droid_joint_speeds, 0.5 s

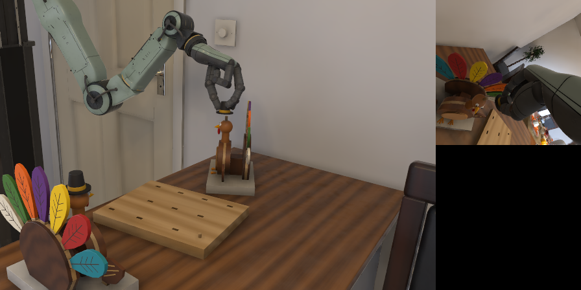R joints 5 23 116 -17 -87 -14, 687 -122 235, 17 -40 -90, 97 -7 21, 15, tips 20 38 148, 31 73 150, 8 71 150, -14 51 67. Torso joints 635. Camera 925 -1183 477, -22 92 -32, 97 24 4

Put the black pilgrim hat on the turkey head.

[-0.14, -0.04, 0.01, -0.11, 0.00, 0.10, 0.99, 0.000, 0.000, 0.000, 0.000, 0.000, 0.000, 0.000, 0.000, 0.000, 0.000, 0.000, 0.000, 0.000]
